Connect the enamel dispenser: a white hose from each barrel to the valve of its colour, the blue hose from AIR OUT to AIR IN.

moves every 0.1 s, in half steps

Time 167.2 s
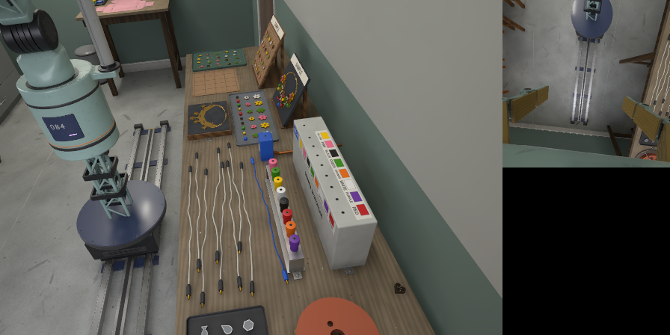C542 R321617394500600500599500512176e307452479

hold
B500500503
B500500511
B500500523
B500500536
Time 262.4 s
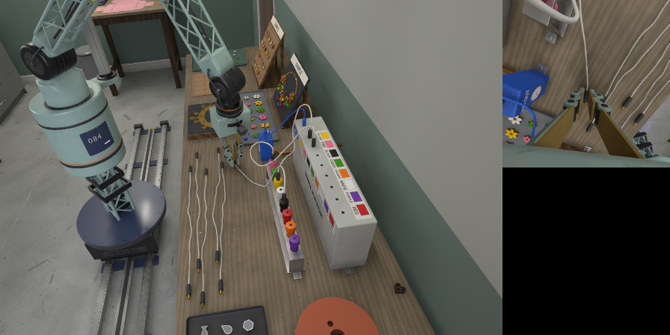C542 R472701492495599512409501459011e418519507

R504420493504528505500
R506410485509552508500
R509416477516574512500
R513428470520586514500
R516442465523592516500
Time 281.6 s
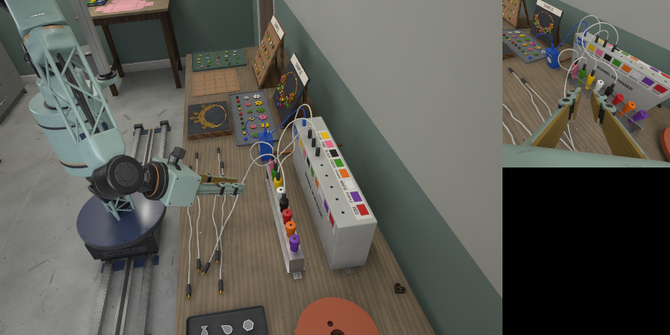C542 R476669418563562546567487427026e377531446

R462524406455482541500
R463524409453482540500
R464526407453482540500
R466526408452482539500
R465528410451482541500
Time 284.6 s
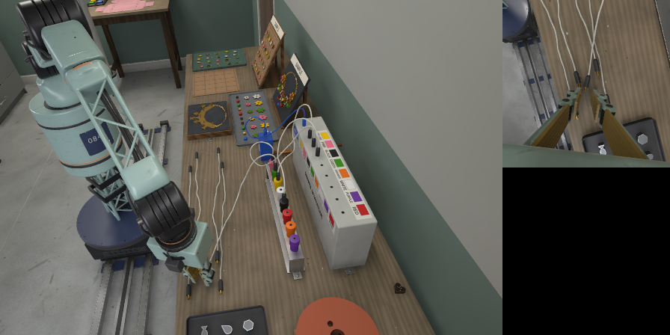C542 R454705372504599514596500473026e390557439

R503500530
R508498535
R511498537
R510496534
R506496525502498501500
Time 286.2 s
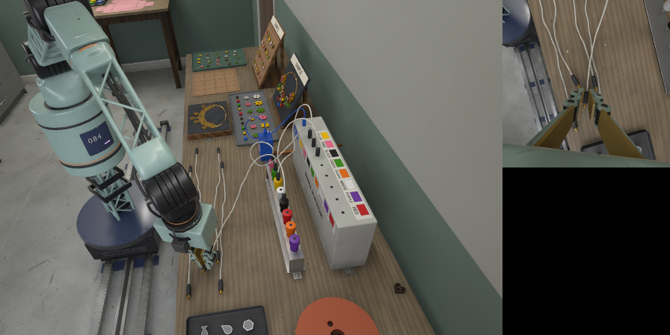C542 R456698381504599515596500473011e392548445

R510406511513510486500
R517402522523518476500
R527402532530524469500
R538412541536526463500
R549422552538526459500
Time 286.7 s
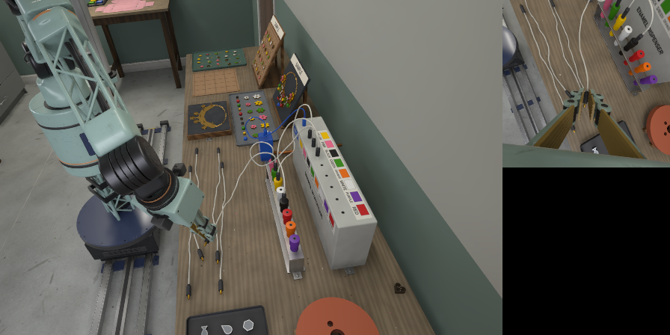C542 R462674388527592528589487456011e380534446

R553434559538528459500
R558438564538528459500
R559440565538528459500
R564444565537528457500
R569448561536528458500
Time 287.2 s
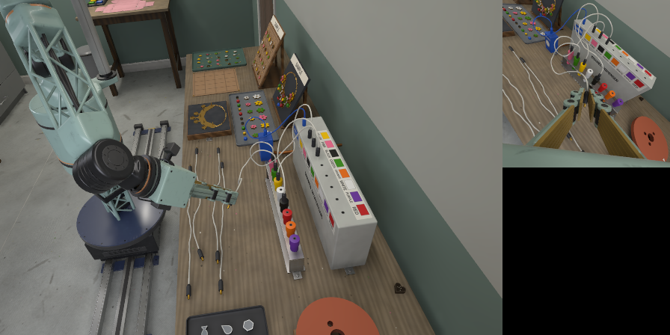C542 R477658404563566540568477431011e373527447

R576458561536528458500
R584468558536528458500
R589474554536528458500
R593482550536528458500
R600488547533528459500
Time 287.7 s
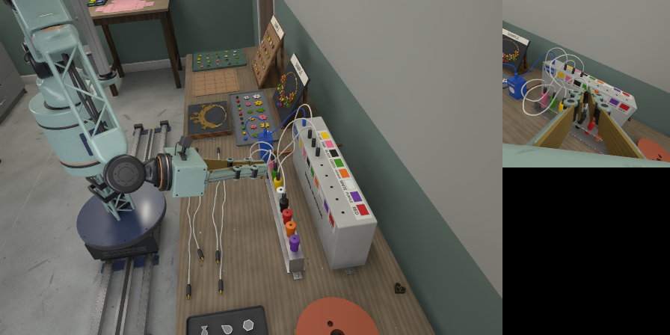C542 R499649419589529535541482410011e381531448

R603494546533530459500
R604500545533530459500
R601508541527526465500
R599516537521520473500
R587522530513514482500
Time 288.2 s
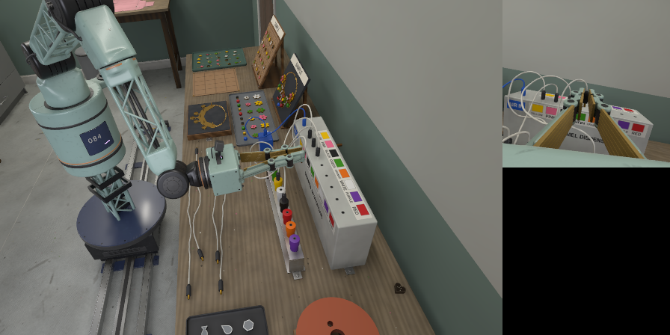C542 R525649429598494518517497402011e403549454

R573526522508508491500
R555526514
R539524509
R522516506
hold
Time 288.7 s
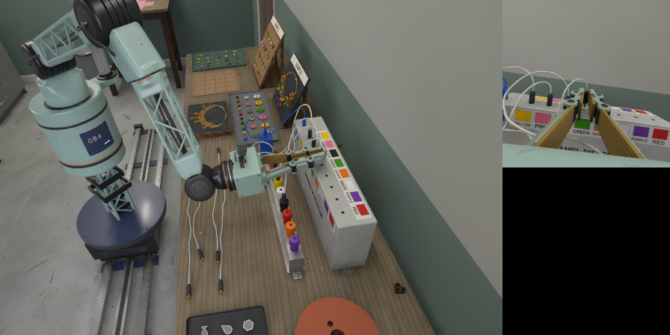C542 R538654433598489514514500401011e413559458

R502502501500502500500
hold
hold
R500500500
hold
R498504499
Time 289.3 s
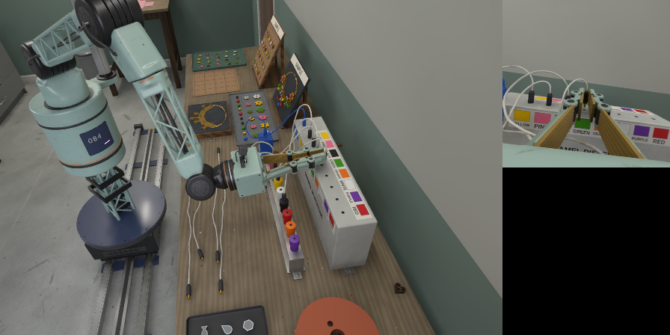C542 R538654433599489513513500401011e413559458

R499510497503500499500
R499516497
R500516500
R500516500499500502500
R502518501
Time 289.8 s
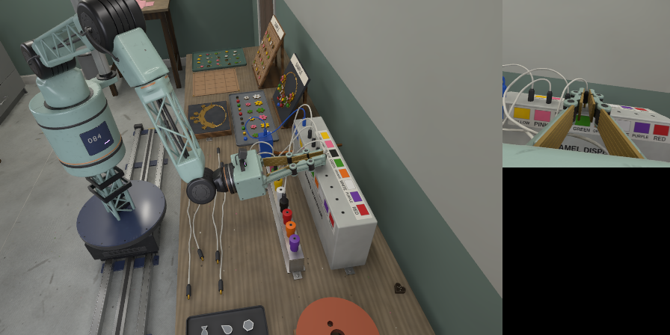C542 R538656432598487513514500401011e414562457

R502520501
hold
hold
hold
R500510500
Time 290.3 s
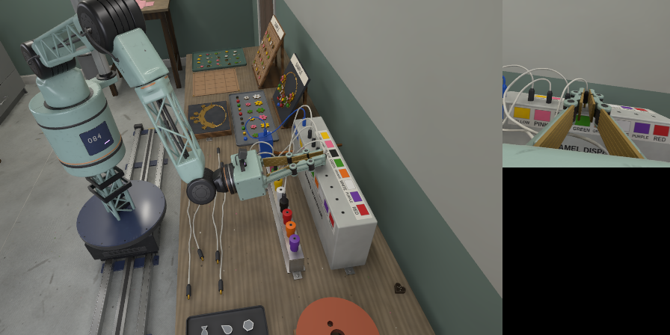C542 R538656432598487514514500401011e414563457

R500504500
R500502500501500503500
hold
hold
R500498500
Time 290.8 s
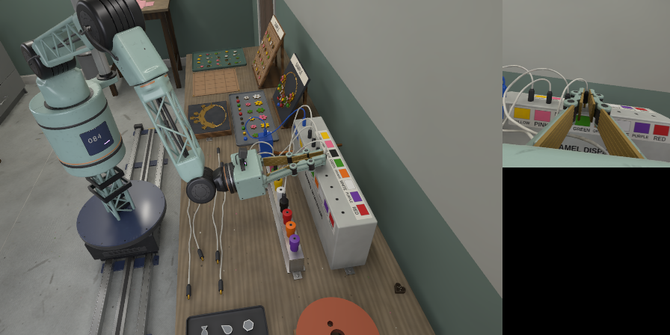C542 R538656432598488514514501401011e414561458

R500492500
hold
R502494501502500501500
hold
R502498501
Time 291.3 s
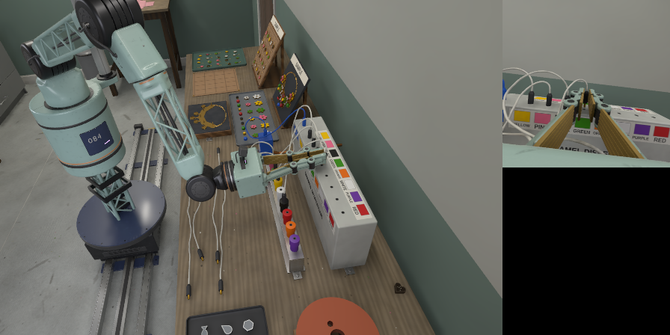C542 R538655433598489514514502401011e413560458

hold
hold
R500504500
R500510500
R500514500
R500516500
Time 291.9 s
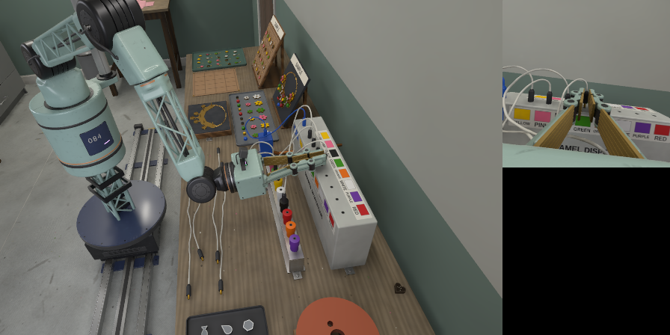C542 R538656433598488514514502401011e414561458

R500516500499500502500
R502520501
hold
hold
R503510499
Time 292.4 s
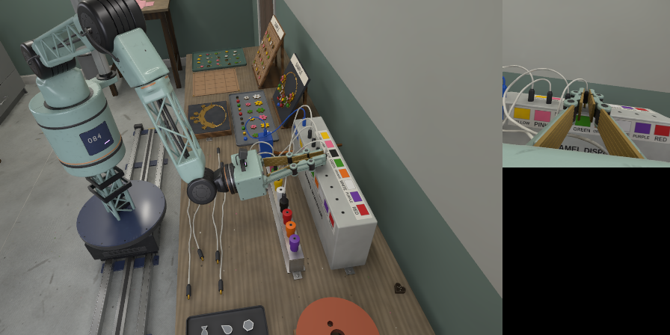C542 R538656433598487514514501401011e414563457

R503502499
R500500500501502503500
R500502500500502500500
hold
hold
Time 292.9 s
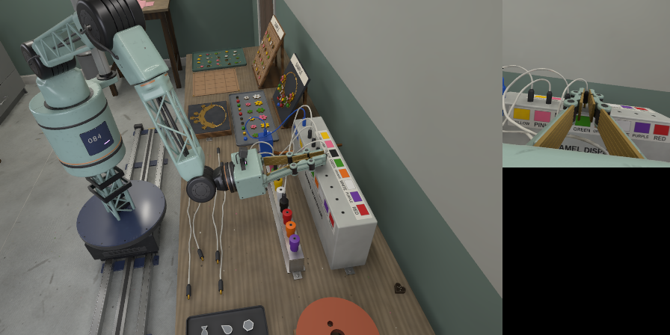C542 R538656433598489513513501401011e414561458

R500496500
R500494500500500500500
R493494500500500493500
R488500500498500487500
R488502500498500487500
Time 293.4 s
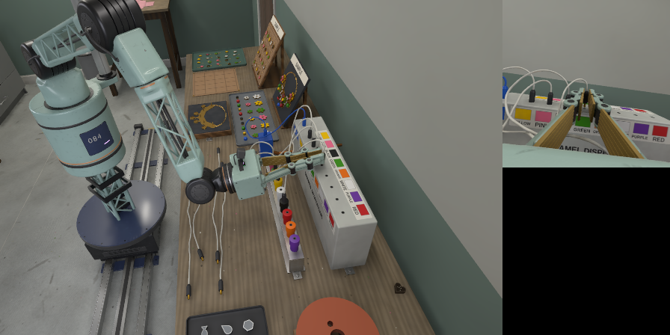C542 R537655433598485513513500401011e414562457

hold
hold
hold
R498502499
R498506499
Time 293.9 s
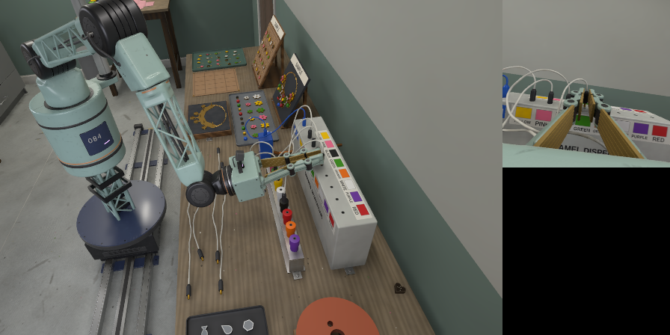C542 R536656433598483513513499401011e414565457

R501510498
R501512498499500502500
R500514500
R500516500501502503500
hold
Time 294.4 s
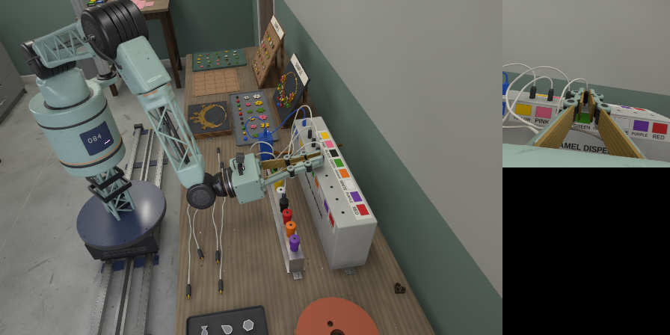C542 R537657433598482513513499401011e415566456

hold
hold
R500514500500500504500
R500518500499500506500
hold
hold
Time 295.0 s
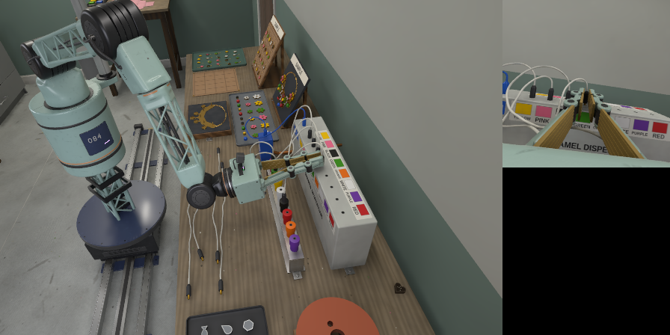C542 R537657433598483513513499401011e415566456

R498508499501500503500
R498502499502500501510
R498500499
hold
hold
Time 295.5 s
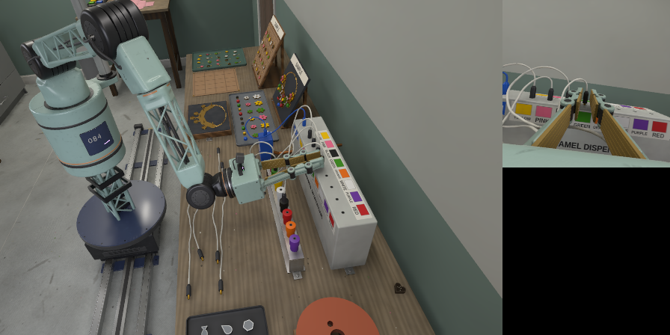C542 R536657432598483513513500401021e415566456

R502500501499500502500
R503498502498500511500
R504496500497500521500
R504494500495500527500
R506498501496500530500
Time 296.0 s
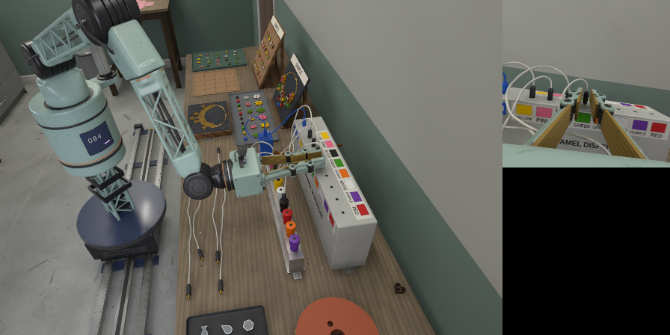C542 R538657432599496513513499401021e412558458

R506498501496500530500
R502496501497500528500
R501498498498500520500
R502498501
hold
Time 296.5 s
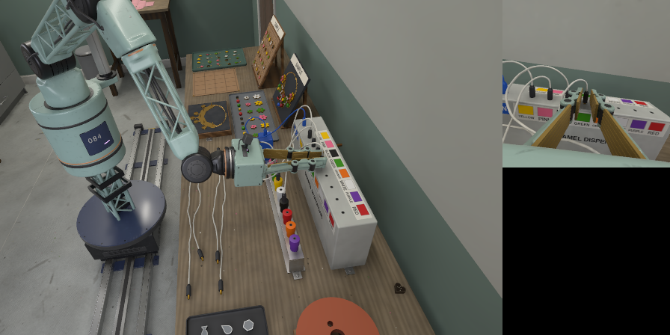C542 R538657433598512513513500401021e409546462

hold
R500500500500500500479
hold
hold
hold
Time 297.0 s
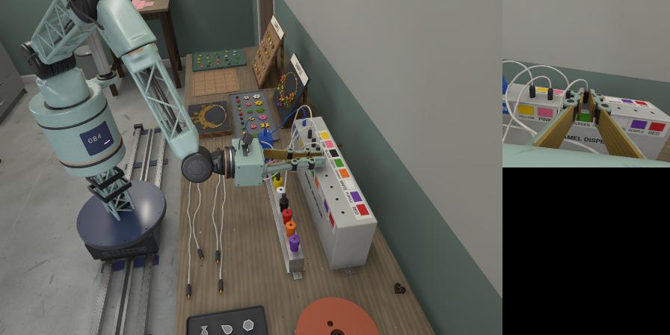C542 R538657433598512513513500401012e409546462

hold
hold
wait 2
R500508500499500502500
R500516500498500503500
R500524500497502505500
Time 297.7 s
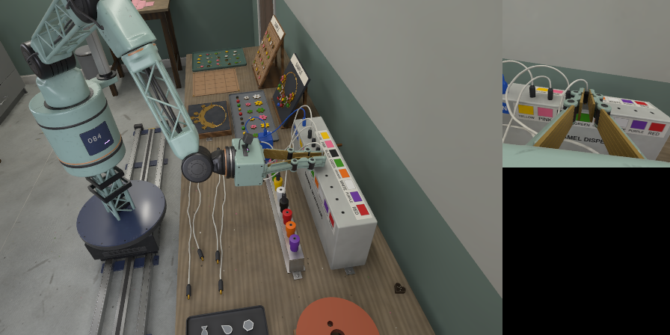C542 R538657433598512513514499401011e409546462

R500532500499502506500
R503538499499500509500
R503540499
R503540499
hold
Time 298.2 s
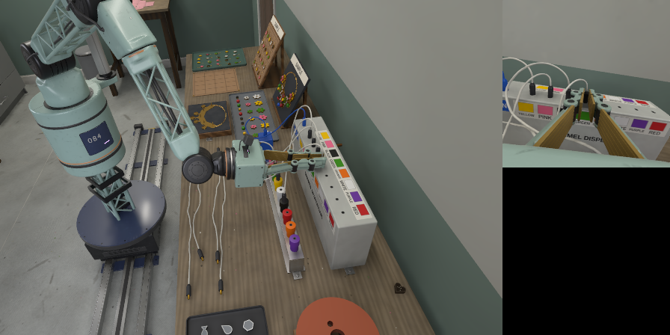C542 R538658433598513514514499401011e409547462

hold
R500522500500502504500
R500512500500502500500
R500504500500500500500
R501498498500500500500
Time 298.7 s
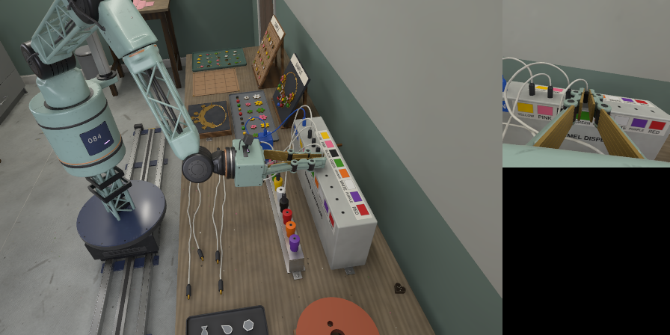C542 R538658433598513513513499401011e409546463

R501496498501500498500
hold
hold
R500496500498500499515
hold
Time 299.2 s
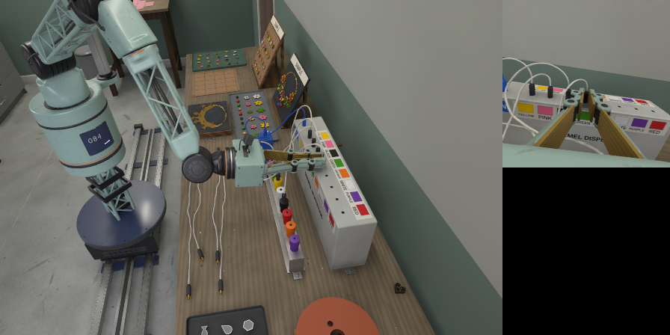C542 R538658433598513513513499401011e409546463

hold
hold
hold
R500502500
R496500500
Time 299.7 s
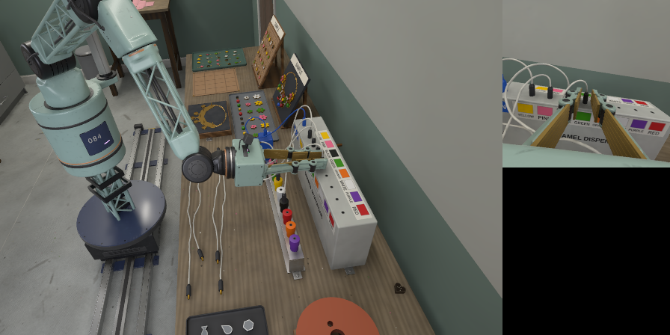C542 R538657433598513513513499401026e409546463

R474494496
R447484492
R419478487498496503500
R405476484490490508500
R397474481478478517500
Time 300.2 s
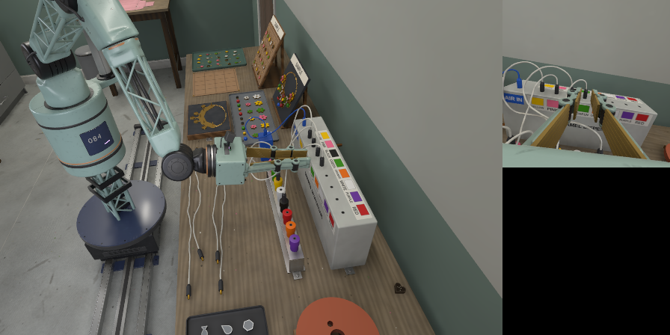C542 R523653431598515514514496401026e400538459

R395476478469468526500
R402490466465462533500
R412504453461462535500
R426520440460462537500
R436528432460462537500
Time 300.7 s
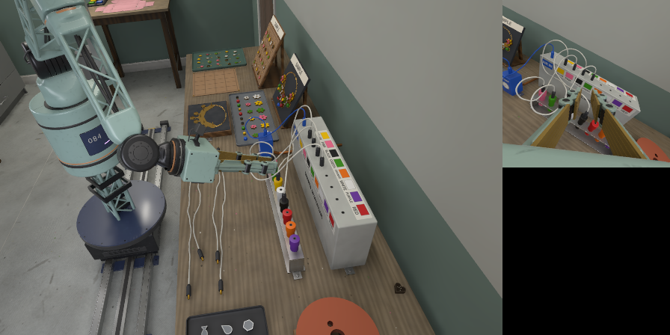C542 R500652421584545531546474415026e382524455

R446538426458464536500
R452544423458464536500
R453544422456464535500
R453546419455464536500
R452548421453464537500
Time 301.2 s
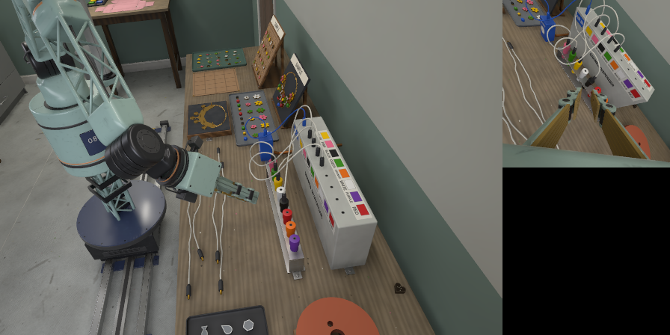C542 R486662402554577532578467447026e382528451

R453550419452464539500
R453552419450464538500
R453554419449462540500
R454556420449462540500
R458564425451464536500
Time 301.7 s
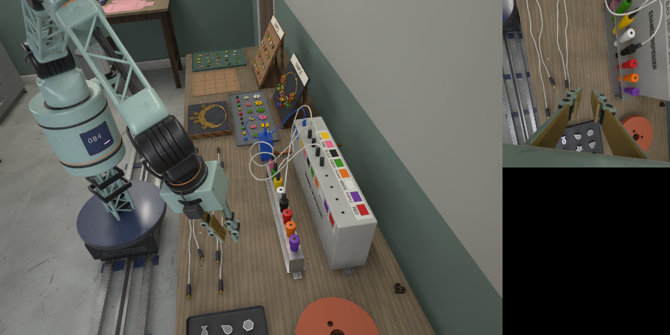C542 R473676382519598509598482490026e390536452

R464574435456470532500
R474578450467478525500
R485572466479488516500
R493562477488494509500
R496546486
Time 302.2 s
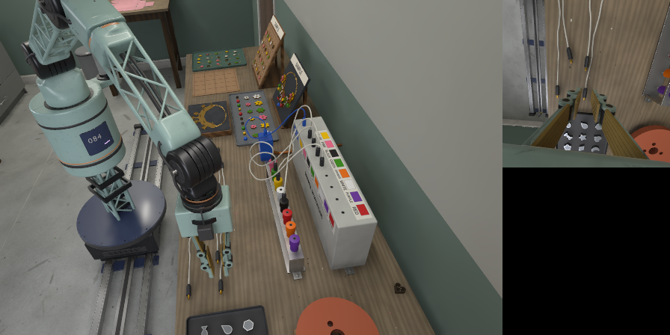C542 R467694370502599490600499509026e398546452

R499526495495500501500
R499510497
R500500500
hold
hold
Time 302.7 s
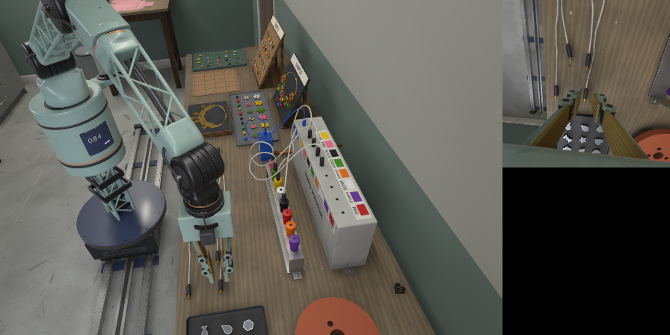C542 R467697369501599488600500509026e399548452

R500502500
R502516497
R501528494
R501534494
R499528497
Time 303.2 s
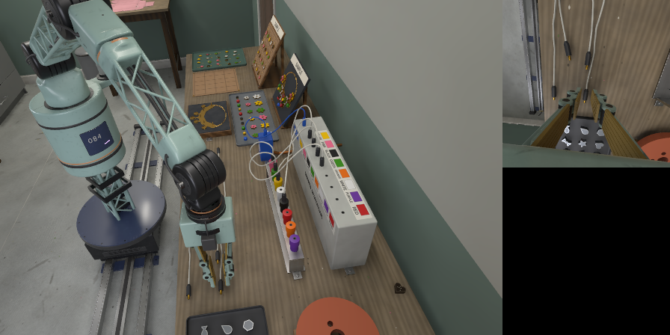C542 R467702369501599488600500509026e400551450

R498518499
R498512499499500497474
hold
R500502500500500500500
hold
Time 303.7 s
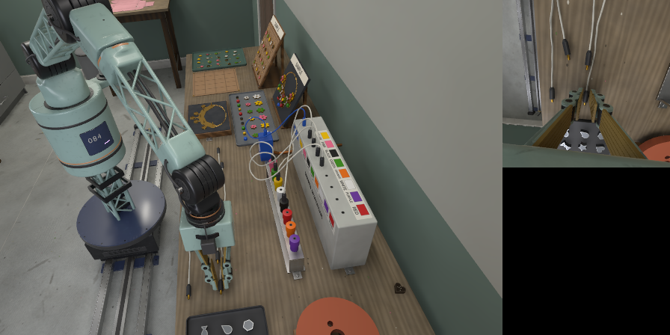C542 R467705368502599488600500509012e400552449

hold
R500500500
R500496500
R500476500
R501450498504504498500
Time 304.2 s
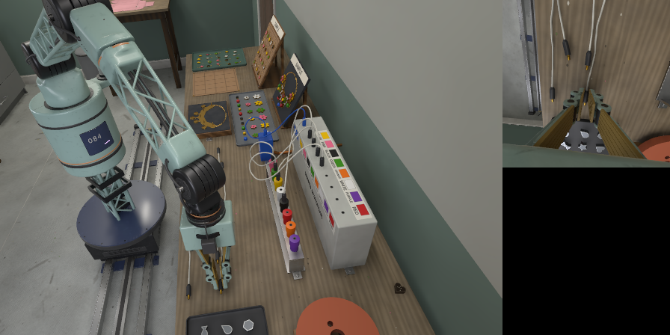C542 R467703368501599488600500509011e400551450

R503426499518514490500
R504420500533524480500
R510424503545530471500
R518430508551534465500
R527438513555536462500
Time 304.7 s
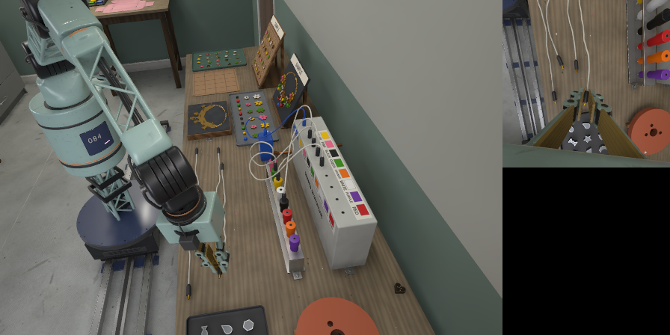C542 R469684369518598511598484485011e390547443

R535446520555536462500
R541454524555536462500
R544462528555536462500
R549468531554538460500
R550474534554538460500
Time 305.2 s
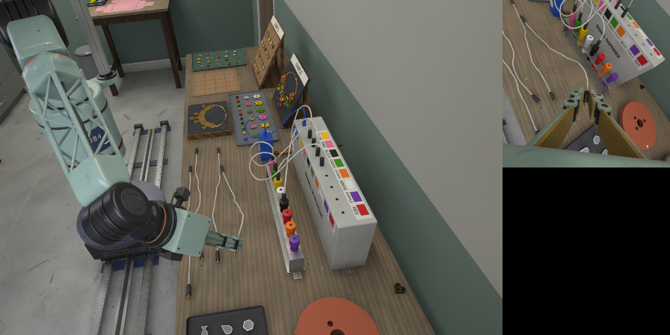C542 R480673376553576538579472445011e379554432

R553478536553538461500
R553480536553538461500
R557486538553538461500
R559492537552538463500
R564502537551536465500
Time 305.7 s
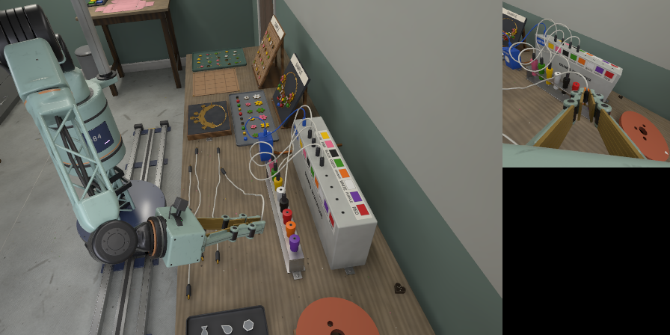C542 R494668385585536539547485413011e377560428

R568508535544532468500
R567516532529522478500
R563520527517512487500
R548518521
R536516514
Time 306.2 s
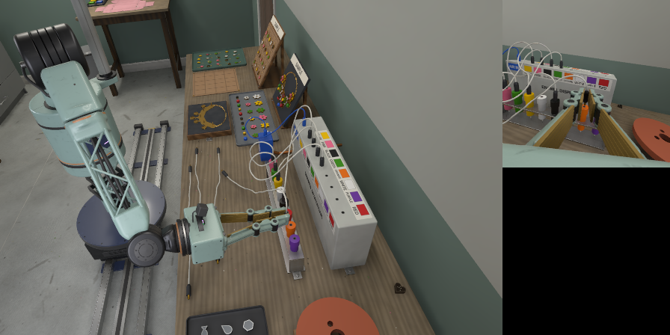C542 R510672393595512530530500405011e387571430

R519508507
hold
hold
hold
hold
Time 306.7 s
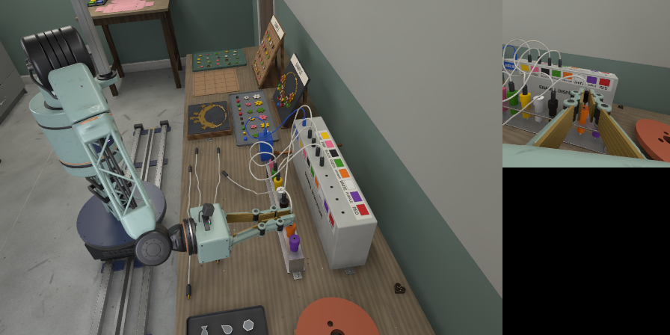C542 R512673394595512530530500405011e389572431

hold
hold
hold
R502506501
R502514501501500498500
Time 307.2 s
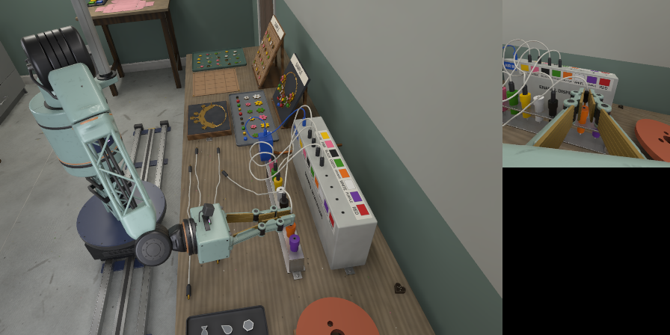C542 R512673394595513530530500405011e389572431

R500518500
R500518500
R500516500499500502500
R502522501
R502526501499502506500
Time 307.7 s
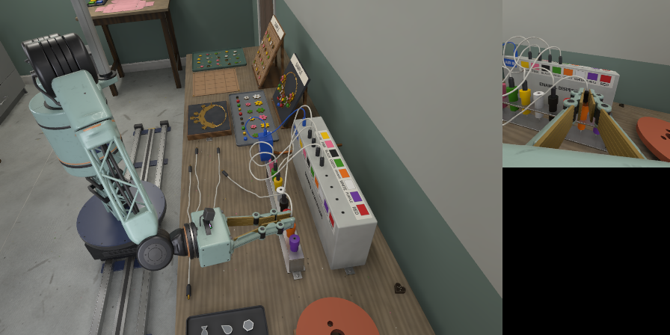C542 R512676394595512530530500405011e390576430

R502532501499502506500
R502534501498500508500
R502534501
hold
hold
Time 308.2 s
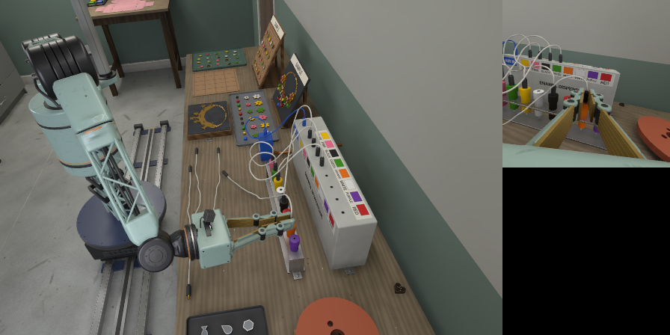C542 R512678394595511530530499405011e390577429

R502522501499502506500
R502512501500502504500
R502504501501500503500
R502498501
R502496501
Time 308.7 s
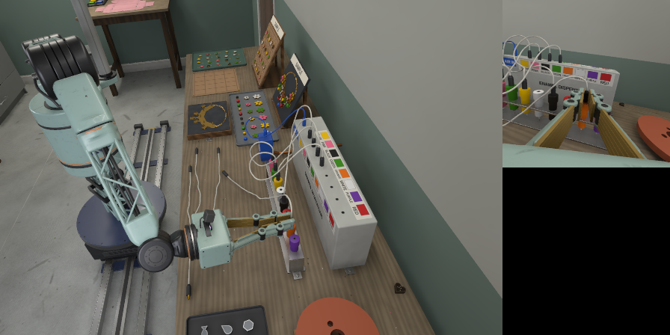C542 R512678394595511530530500405011e390577430

hold
hold
R500496500500500500515
hold
hold
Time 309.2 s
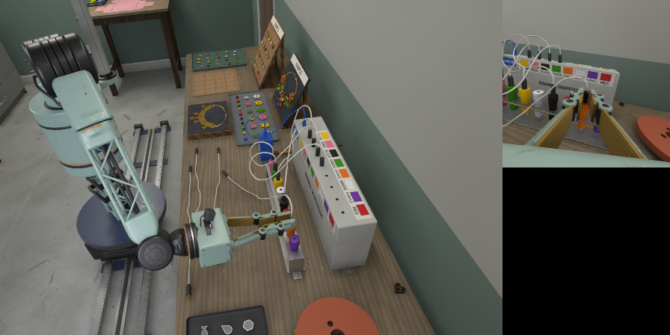C542 R513677394595512530530500405020e390575430

R500502500
hold
hold
R489496496
R465488489
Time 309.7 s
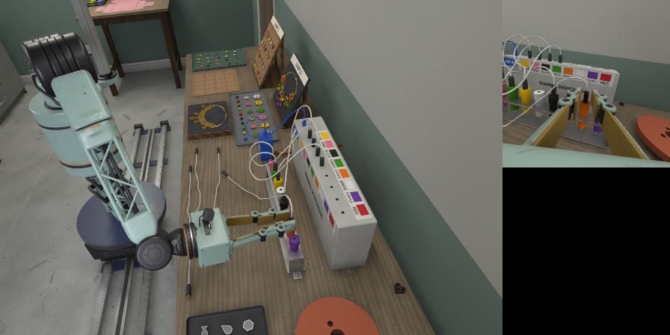C542 R511677393595512530530500405026e389575430

R438474480496496500500
R423458473486490501500
R422452482467478504500
R434450505448464506500
R452464530434454505500
